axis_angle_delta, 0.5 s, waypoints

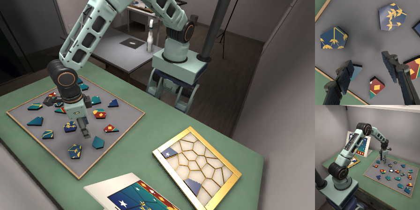R 586 -96 71, -1 0 -100, -51 -86 1, 65. Base. Camera 754 327 628, -62 -33 -71, -56 82 11

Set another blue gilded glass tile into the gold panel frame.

position: 2.0 -10.3 -1.5; rotation: -0.04 -0.01 -1.00 6.3
base: 0.0 0.0 0.0
